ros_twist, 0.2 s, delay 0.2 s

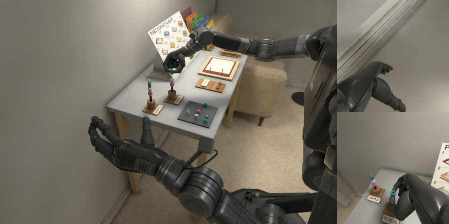R 604 -172 150, 2 57 -82, 100 -4 0, 3, tips 17 33 106, 19 58 108, 6 44 66, -10 41 60, -21 41 53. L 475 362 336, 76 -65 5, -60 -73 -32, 96, tips 15 12 123, 21 -106 124, 4 -106 125, -13 -107 122, -28 -104 102. Base. Camera 221 640 662, 34 -69 -64, -90 -43 -2

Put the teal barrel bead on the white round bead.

right_twist: {linear: {x: -0.002, y: 0.001, z: -0.055}, angular: {x: 0.00, y: 0.00, z: 0.00}}
right_gripper: {position: 0.000}
right_thumb: {thumb_x: 0.000, thumb_y: 0.000, thumb_z: 0.000}
right_index: {index_x: 0.000, index_y: 0.000, index_z: 0.000}
right_middle: {middle_x: 0.000, middle_y: 0.000, middle_z: 0.000}
right_ring: {ring_x: 0.000, ring_y: 0.000, ring_z: 0.000}
right_little: {little_x: 0.000, little_y: 0.000, little_z: 0.000}
left_twist: {linear: {x: 0.000, y: 0.000, z: 0.000}, angular: {x: 0.00, y: 0.00, z: 0.00}}
left_gripper: {position: 0.096}
left_thumb: {thumb_x: 0.000, thumb_y: 0.000, thumb_z: 0.000}
left_index: {index_x: 0.000, index_y: 0.000, index_z: 0.000}
left_middle: {middle_x: 0.000, middle_y: 0.000, middle_z: 0.000}
left_ring: {ring_x: 0.000, ring_y: 0.000, ring_z: 0.000}
left_little: {little_x: 0.000, little_y: 0.000, little_z: 0.000}
cmd_vel: {linear: {x: 0.000, y: 0.000}, angular: {z: 0.00}}
